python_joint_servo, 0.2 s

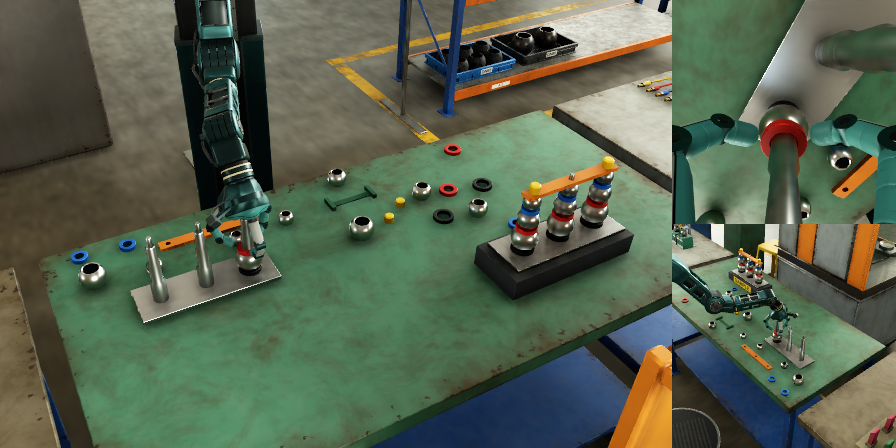R joints 1 31 62 16 -56 155, 616 19 896, 1 0 -100, -94 -34 0, 51, tips 0 -34 138, 29 17 139, -29 17 139. Torso joints 788. Base. Camera 1724 20 1806, -78 13 -62, 16 99 0
arm.servo_j([0.011, 0.538, 1.086, 0.275, -0.972, 2.702])
arm.gripper.move(0.051)
arm.move_thumb(0.000, -0.034, 0.138)
arm.move_index(0.029, 0.017, 0.139)
arm.move_middle(-0.029, 0.017, 0.139)
torso.move(0.788)
base.move(0.000, 0.000, 0.000)

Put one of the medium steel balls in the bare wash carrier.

arm.servo_j([0.010, 0.534, 1.173, 0.261, -1.052, 2.728])
arm.gripper.move(0.052)
arm.move_middle(-0.029, 0.017, 0.138)
